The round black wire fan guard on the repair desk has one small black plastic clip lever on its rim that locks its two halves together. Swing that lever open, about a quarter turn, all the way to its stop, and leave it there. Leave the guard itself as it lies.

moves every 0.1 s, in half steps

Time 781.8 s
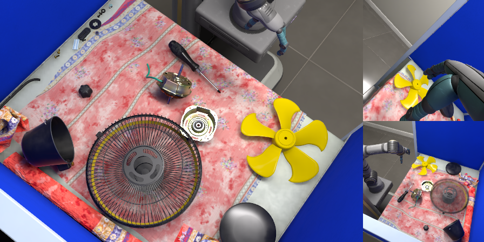C570 R556702377500600500579500438080t513490603i518589604m503590605e566686454

R500500498
R492500497500508498500t500505501i500495501m500495500
R477500492503520496500
R455502488506538491500t500504501i500495501m500495500
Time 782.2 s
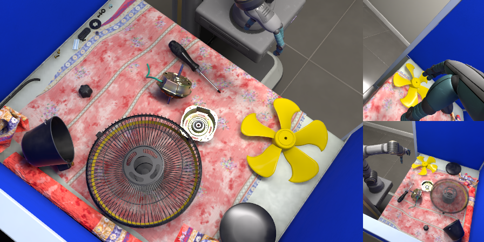C570 R554702376501600501575499434078t513494604i518584605m503586605e566686454

R434504482506556487500t500505500i500496500m500495500
R410506478505574481500t500507501i500496501m500498500
R389508474504592474500t500521502i500487502m500494501
R373510472504604468500t500505501i500497500m500498500
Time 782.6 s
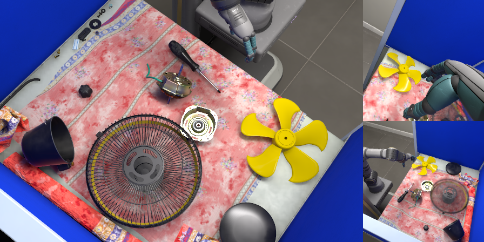C570 R540703373513599501541495409060t513505606i518576607m503581606e565686453

R363512470501610462500t501515500i500490500m500494500
R359514469497610459500t500490498i500506498m500501499
R359518469493610456500i500506499
R361520470490608454500
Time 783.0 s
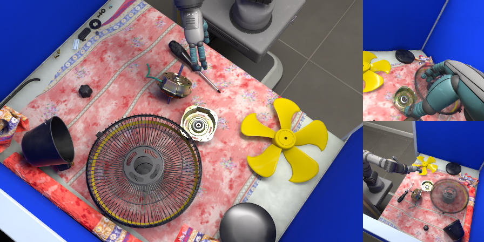C570 R521705368531594489487493401062t513504605i518577606m503580605e563687449

R365522472486606451500m500501500
R369526473485602449500t500498500
R373530474481598446500
R379534473477594445500
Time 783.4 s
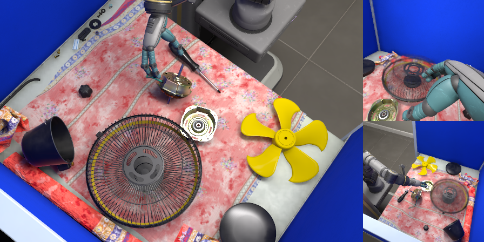C570 R497709361543579457429500430070t513498604i518581605m503581605e560688444

R385536472473590445500
R391540473472588442500
R397544472470584442500
R404550471466582439500
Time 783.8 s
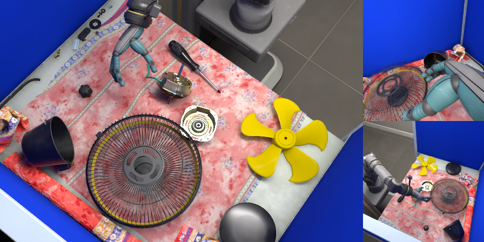C570 R479714356537557426407520469070t513498605i518581605m503581605e556690438

R412552470464578439500
R420558470462576439500
R428562469460572438500
R436566469460570438500
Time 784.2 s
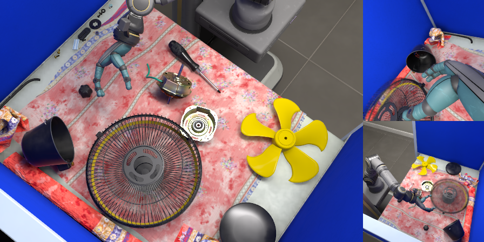C570 R465723350516529406413550500070t513498605i518581605m503581605e553693431

R445568468460566440500
R455570468463562445500
R465570469466554451500
R474566473474544461500
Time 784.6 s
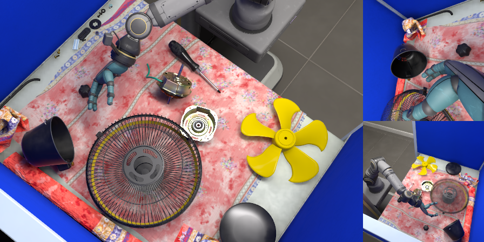C570 R458732346492510401433573513070t513498605i518581605m503581605e550697424

R482560476481536470500
R487552480487526480500
R493544483494518487500
R496536487
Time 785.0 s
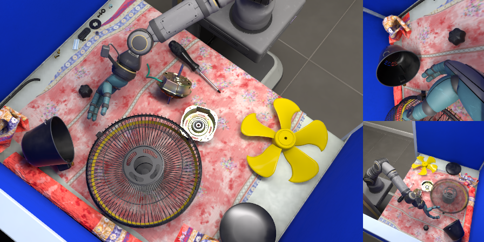C570 R454742342476504403447583516070t513498605i518581605m503581605e549701419

R498528489503506496500
R501518492
hold
R502502498
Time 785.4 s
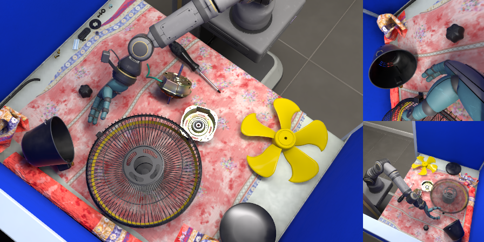C570 R454745341474505404448584518070t513498605i518581605m503581605e549702417

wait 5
R502498498
hold
hold
hold
R504502489t500501500i500499500m500499500
R506504477
R510506467
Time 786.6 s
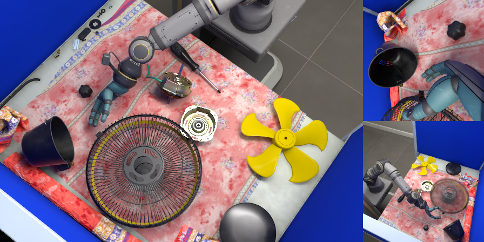C570 R454746339474505404448584518068t513499605i518580605m503580605e549703416

R512504466
R512504468
R513502470
R513500474
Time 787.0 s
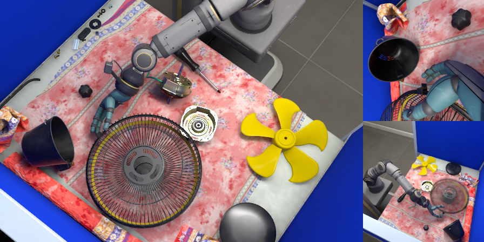C570 R456746334474505404448584518068t513499605i518580605m503580605e549705414

R512500480
hold
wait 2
Rt500502500i500498500m500497500
Rt500505500i500495500m500495500
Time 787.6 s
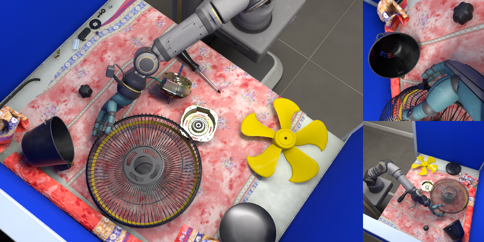C570 R457747332474505404448584518067t513499605i518579605m503580605e550706412

Rm500495500
Rt500504500i500495500m500495500
Rt500501500i500499500m500499500
Rt500506500i500496500m500499500
Rt500511500i500494500m500498500
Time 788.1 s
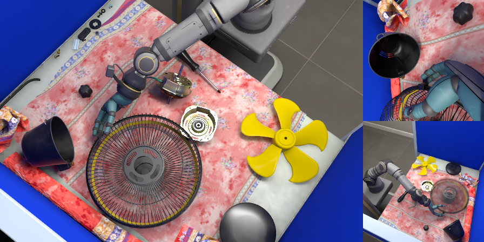C570 R457747332474505404448584518059t513503605i518576605m504574605e550706412

Rt500512500i499493500
Rt499513500i499491500m500494500
R500498498503500505500t499511499i499492500m500492499
R500498500508500512500t498508499i500496500m500493500
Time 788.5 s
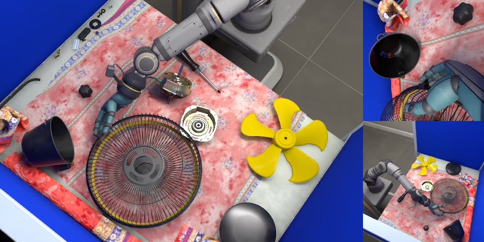C570 R457746332474505404448584518049t515509605i517567605m503574605e550706412

R498496502511500516500t497504500i501500500m501495500
R498494502511500516500t496502500i500503500
R495494503511500516500t496502500i500503500
R498494502511500516500t497502500m501497500
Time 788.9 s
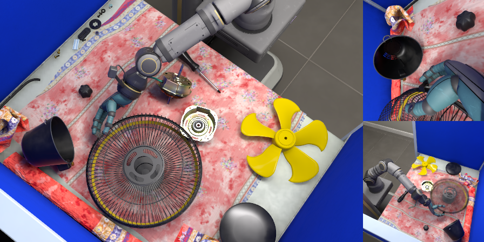C570 R456746332473509404441578523050t514507605i518567605m503574606e551706412

Rt500501500i501500500m500499500
R500498500505500507500t501500500i500499500m499501500
Rt501499500i500501500m499502500
R502498500502500502500t500498500i500502500m500503500
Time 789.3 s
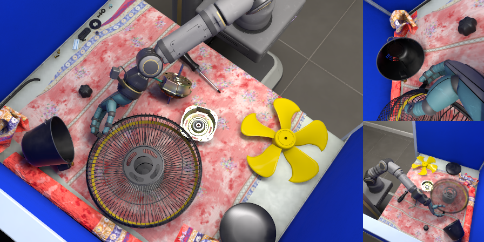C570 R456745332473511404438574526051t515506605i518567605m503574606e552706411

R502498498t500497500i500503500m500503500
Rt500494500i500508500m500506500
Rt499491500i500513500m500507500
Rt498494500m500504500
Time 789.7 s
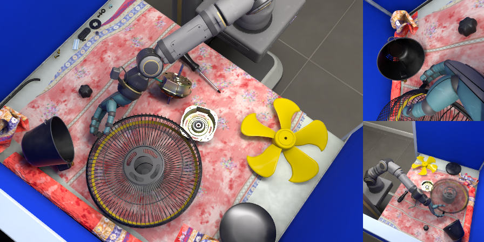C570 R456745332473511404437573526060t515502605i518572605m503579606e552706411

Rm501501500
hold
hold
R507502497492500488500
R509502495483500479500
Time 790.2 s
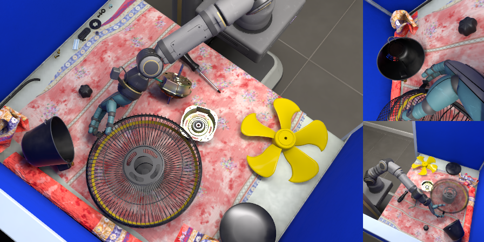C570 R456746332473511404438574526071t513498605i518581605m504582606e552706411

R509500495479500470500
R507494497479500470500
R502488500483500479500
R497484504
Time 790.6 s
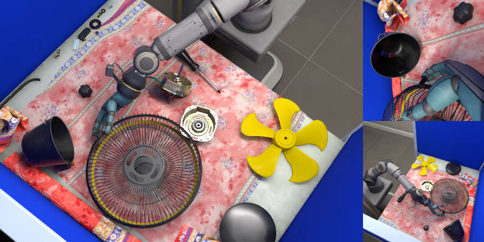C570 R457745332474504403451585517071t513498605i518581605m504582606e550705413

R495482505
R495484505
R495484503
R498484502m500499499
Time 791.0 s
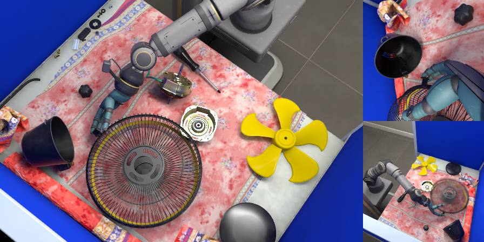C570 R456743332474503403452587515071t513498605i518581605m504582606e549705414

R498482500
R500482500
R502486500m500499500
hold
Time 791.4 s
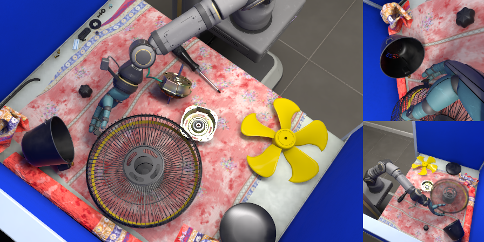C570 R456740333474503403452586515071t513498605i518581605m504581605e549705414

hold
Rm500498500
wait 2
R498500502
R495502507t500497500i499503500m500502501
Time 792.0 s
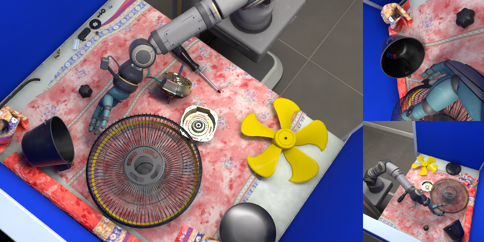C570 R456740333474503403452586515071t513498605i518581605m503581605e549705414

R495498517t500496500i499504500m500503501
R497490528i500503500m500503501
R507474540t500494498i500505499m500507500
R517460552
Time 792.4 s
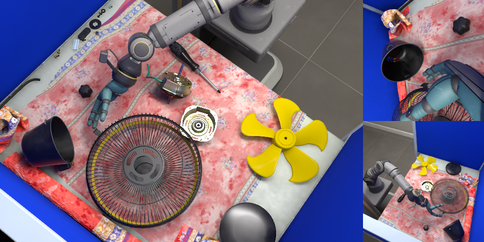C570 R455739337474503403452586515079t513493604i518586605m503585606e549703416

R529446564
R538438574
R546432583
R550430586
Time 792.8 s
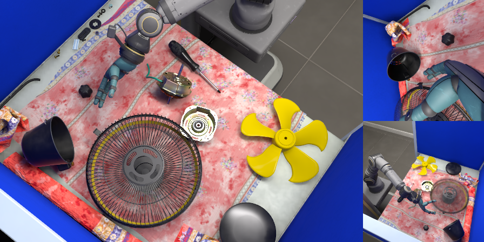C570 R461728350474502403452586515080t513489603i518589604m503590606e556695426

R544440575
R535454557
R522472534
hold
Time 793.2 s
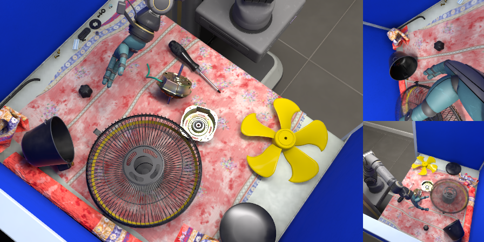C570 R466721359474502403452586515080t513489603i518589604m503590606e561689438

hold
hold
hold
hold
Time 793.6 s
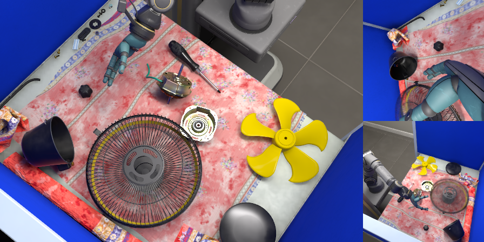C570 R467720359474503403452586515080t513489603i518589604m503590606e561689440

hold
hold
hold
hold
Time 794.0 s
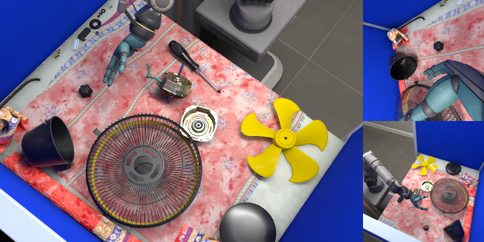C570 R467720359474503403452586515080t513489603i518589604m503590606e561689440

hold
hold
hold
hold
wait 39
done
